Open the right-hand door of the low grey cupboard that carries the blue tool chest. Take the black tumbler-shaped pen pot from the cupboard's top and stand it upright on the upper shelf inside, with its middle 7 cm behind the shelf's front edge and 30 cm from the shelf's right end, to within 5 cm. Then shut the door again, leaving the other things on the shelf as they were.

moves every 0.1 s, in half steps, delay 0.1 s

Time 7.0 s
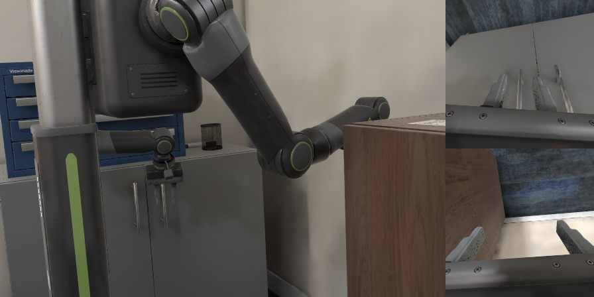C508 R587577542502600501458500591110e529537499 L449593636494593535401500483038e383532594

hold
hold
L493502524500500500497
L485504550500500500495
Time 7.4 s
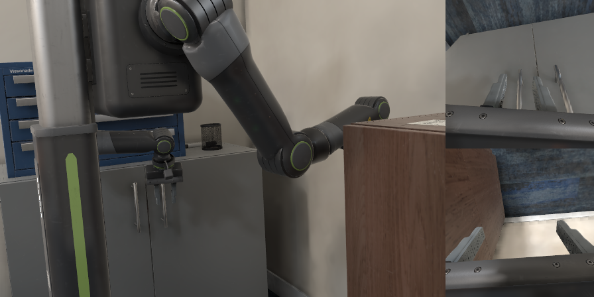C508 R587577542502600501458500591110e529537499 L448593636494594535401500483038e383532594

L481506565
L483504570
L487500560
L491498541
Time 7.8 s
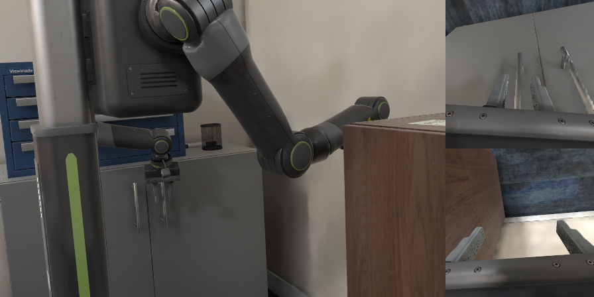C508 R587577542502600501458500591110e529537499 L445595651494594535401500483033e382524607

L495498520
hold
hold
L499498499500498500467
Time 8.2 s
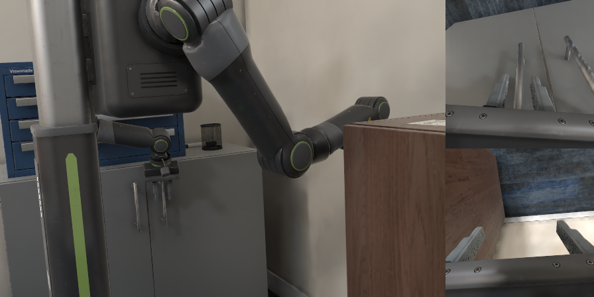C508 R587577542502600501458500591110e529537499 L444595656494594535401500483033e382521611

L499498499
hold
hold
hold
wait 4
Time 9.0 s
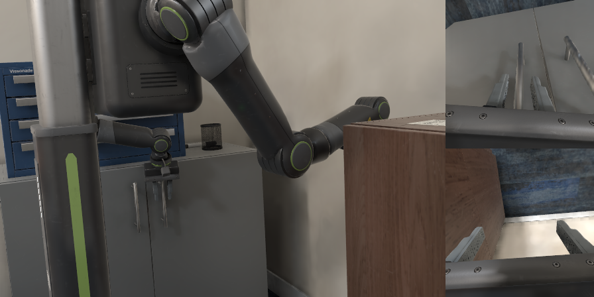C508 R587577542502600501458500591110e529537499 L444595656493594535402500482033e382521611

hold
hold
hold
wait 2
L505498486500498500500
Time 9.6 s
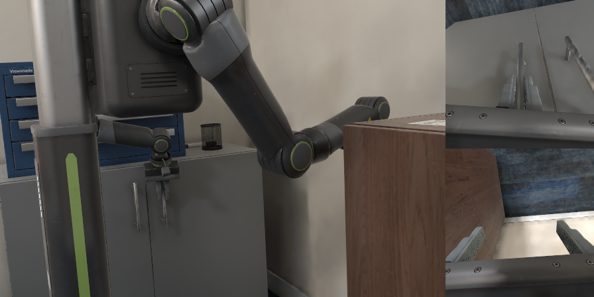C508 R587577542502600501458500591110e529537499 L444595656494594535402500482012e382521611

L514498474500494500500
L523498459500492500500
L533498449500488500500
L547498434500484500500
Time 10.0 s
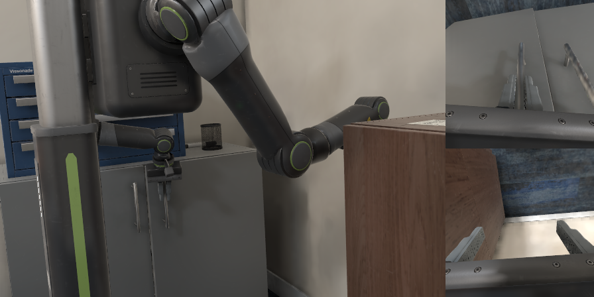C508 R587577542502600501458500591110e529537499 L446595651492594534403500477012e384525608

L558498423500482500500
L568498421499480499500
L574498424499480499500
L577498429499480499500
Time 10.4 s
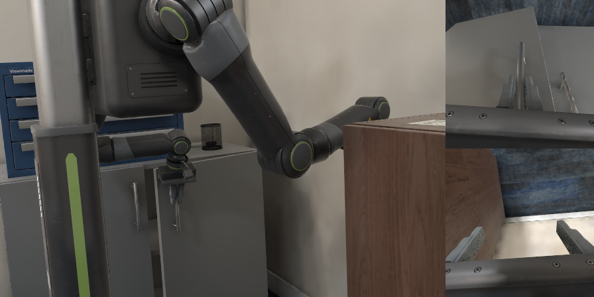C508 R587577542502600501458500591110e529537498 L458595636486593533407500462012e397542593

L581498434499480499500
L584498439499480499500
L588498443499480499500
L590498450499478499500
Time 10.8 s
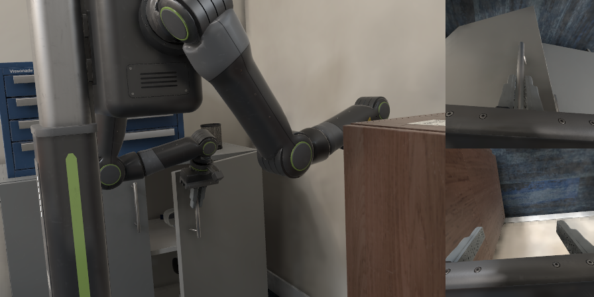C508 R587577542502600501458500591110e529537499 L476595621480593531415500447012e420554574

L593498456497478497500
L596498462497480497500
L597500466499480499500
L599500473499478499500
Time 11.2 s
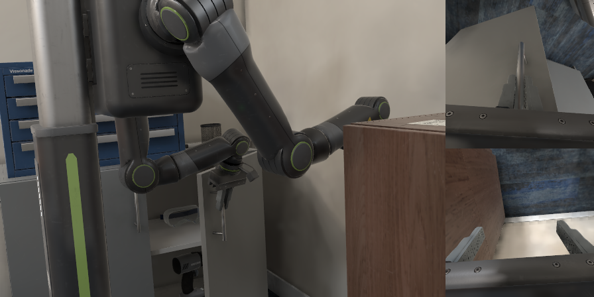C508 R587577542502600501458500591110e529537499 L496595611476593527426500433012e444556565

L599500479499478499500
L600500486499480499500
L600500491499480499500
L600500497499478499500
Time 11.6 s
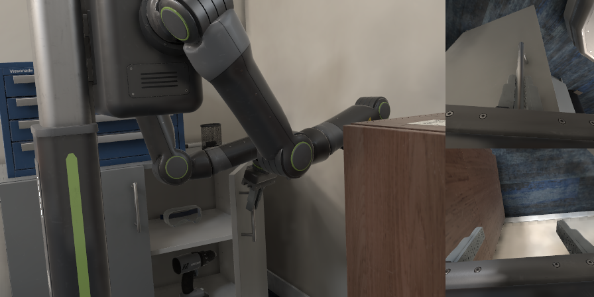C508 R587577542502600501458500591110e529537499 L518595605471593522439500421012e466552568

L599500501500478497500
L595500508500480497500
L589500511500482497500
L567500512500484497500
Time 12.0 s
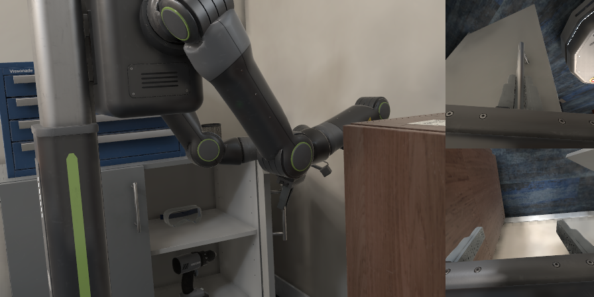C508 R587577542502600501458500591110e528537499 L540595605468593517453500411012e487542577

L544500509500490497500
L520500505500494497500
hold
hold
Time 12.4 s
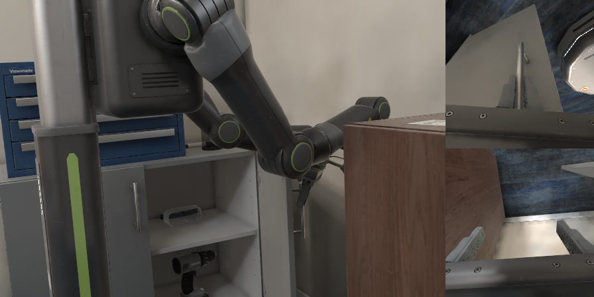C508 R587577542502600501458500591110e528537499 L551594606467593514461500408012e499532582

L499500501499500499520
L499500501
hold
hold
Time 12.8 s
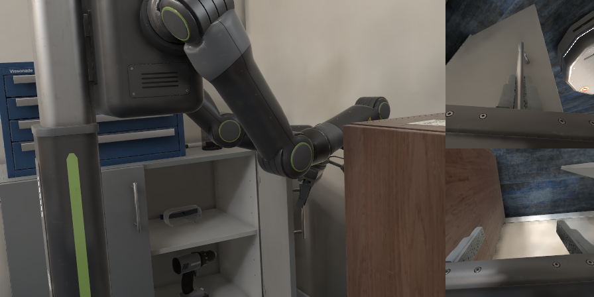C508 R587577542502600501458500591110e528537499 L552594606467593514461500408012e499532582

hold
hold
hold
hold
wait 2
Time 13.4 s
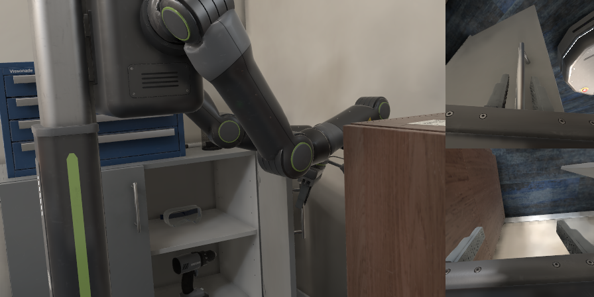C508 R587577542502600501458500591110e528537499 L551595607467594513461500408032e498532583

L496498499
hold
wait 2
L518480493501498499503
L539462491500496497507
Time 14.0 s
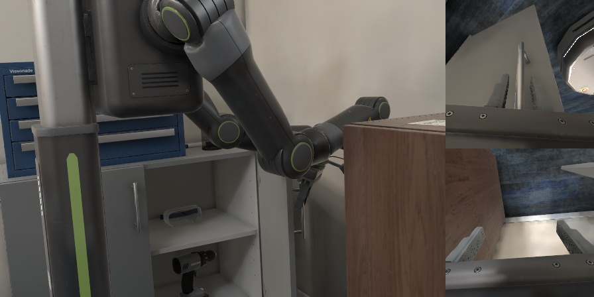C508 R587577542502600501458500591110e528537499 L551595607467594513461500408032e498532583

L548446505498492493500
L543436530496490490514
L526430556499498496500
L507430576501508504510
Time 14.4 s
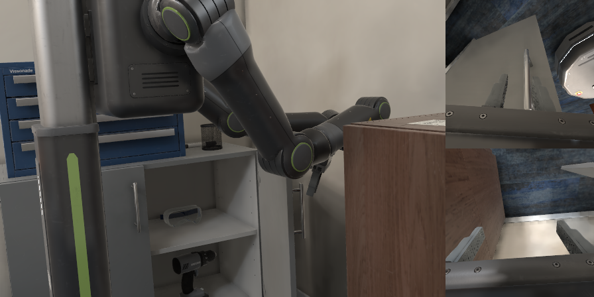C508 R588577542502600501458500591110e528537499 L562582610471595510466500406046e507522589

L490434588504518513500
L477440592509524520507
L466446595512528520500
L459452594512530517508
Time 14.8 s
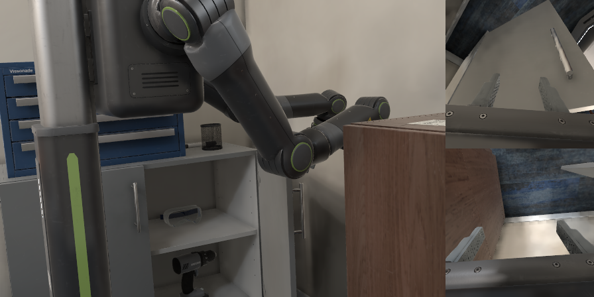C508 R587577542502600501458500591110e528537499 L560570628464592518455500411060e509515596

L451458594510530515500
L444464593512530514508
L438470590510530513500
L435476587510530510508
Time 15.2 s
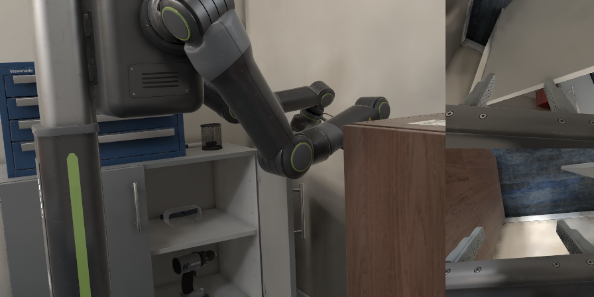C508 R587577542502600501458500591110e528537499 L550561649460585534436500423076e503517605

L434480586509530508500
L431484583509528508508
L429484582510526507500
L426484582511522505506
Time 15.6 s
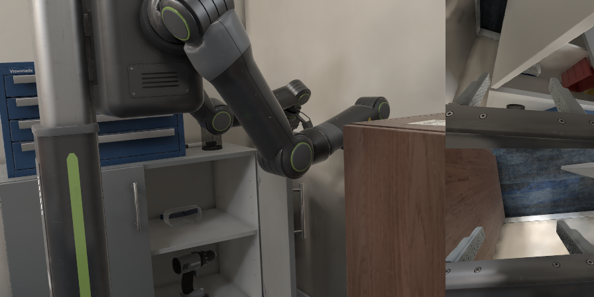C508 R587577542502600501458500591110e528537499 L536556669464580548420500440092e489525613

L425486580513518507500
L425488578514514508505
L422488575514510508500
L419488572516506510505
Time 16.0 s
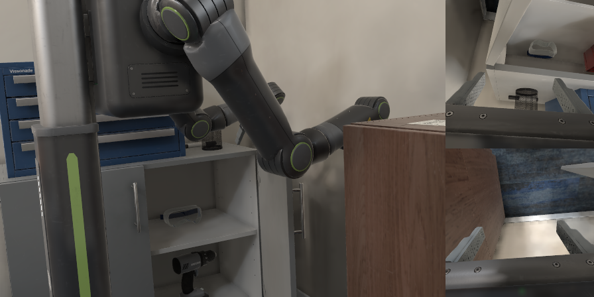C508 R587577542502600501458500591110e528537499 L519554688468573560412500452103e473529622

L418490571517502508500
L422492566517502508500
L436494552513500507500
L453494538510500504500
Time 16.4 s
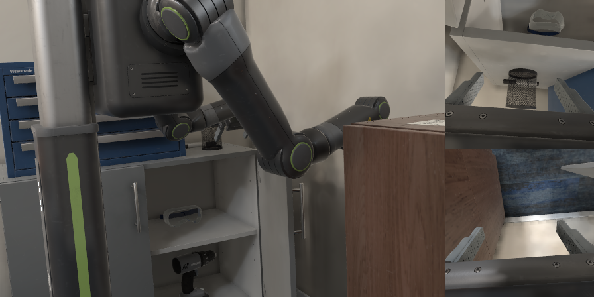C508 R587577542502600501458500591110e528537499 L502552704465563569411500455108e458528630

L476494519
L492496503
L500496497501500501500
hold
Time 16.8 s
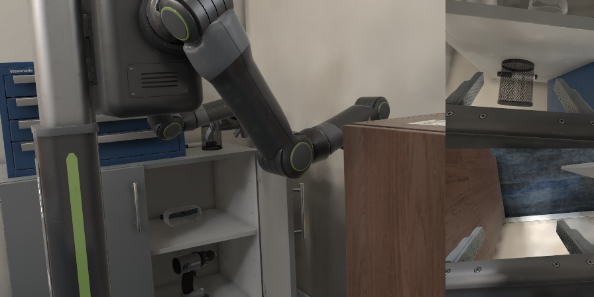C508 R587577542502600501458500591110e528537499 L495552710464559572411500455108e453528632

hold
hold
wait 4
L488500519
L477504544
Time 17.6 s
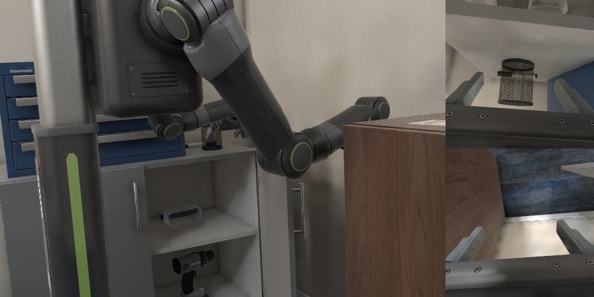C508 R587577542502600501458500591110e528537499 L495552710464559572410500455108e453528631

L467506563
L462506571
L462502569
L467500560
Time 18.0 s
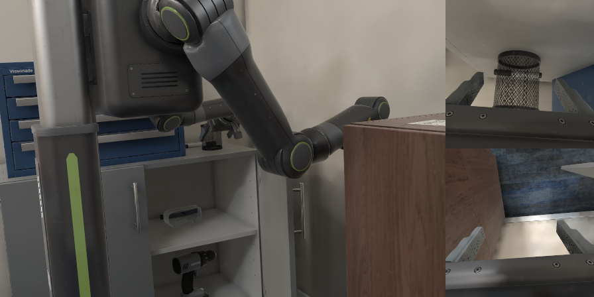C508 R587577542502600501458500591110e528537499 L488554725463559572411499455108e452522636

L474498547
L481496534
L488498516
hold
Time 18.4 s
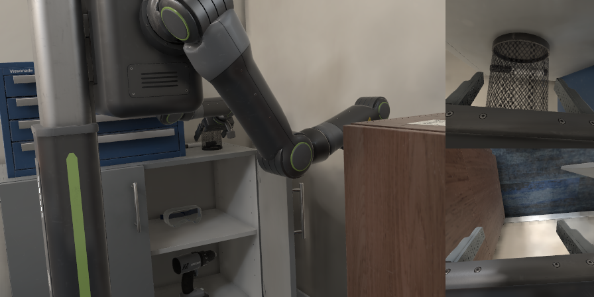C508 R587577542502600501458500591110e528537498 L483554735463559572411499455108e454516640

hold
L497496497501500499468
hold
L500496497500500500500
